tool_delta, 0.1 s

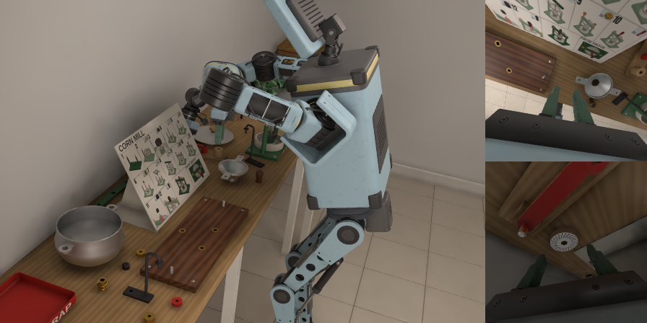R -169 968 1906, -32 89 -33, 72 0 -70, 76. L 1 790 1642, 0 100 0, 20 0 98, 26. Base. Camera 1020, 5 47 88, 99 -10 0

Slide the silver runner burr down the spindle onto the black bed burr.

R510499516501500501500 L500500500 B500500500
